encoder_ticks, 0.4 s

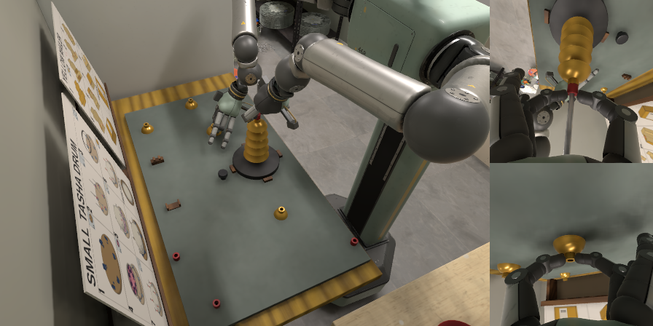R joints 96 44 -117 122 -64 -40 88, 536 -219 918, 52 -8 -85, 22 97 4, 12, tips 0 -17 129, 23 97 133, 0 12 130, -23 97 134. L joints 109 34 -100 124 -50 6 21, 451 -35 1091, 11 -52 -85, 96 27 -5, 12, tips 0 17 129, 23 -78 145, 0 -13 131, -23 -78 145. Torso joints 773. Base. Camera 731 629 1680, -23 -63 -74, -94 34 0
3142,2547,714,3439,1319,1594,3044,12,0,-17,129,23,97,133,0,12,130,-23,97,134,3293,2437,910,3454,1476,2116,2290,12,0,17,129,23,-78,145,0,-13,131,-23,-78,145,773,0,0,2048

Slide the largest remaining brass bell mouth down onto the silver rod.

3191,2546,726,3467,1270,1638,3079,0,0,-13,127,23,87,140,0,7,128,-23,90,140,3305,2497,912,3496,1467,2131,2278,24,0,22,129,23,-96,135,0,-20,131,-23,-93,137,774,0,0,2048
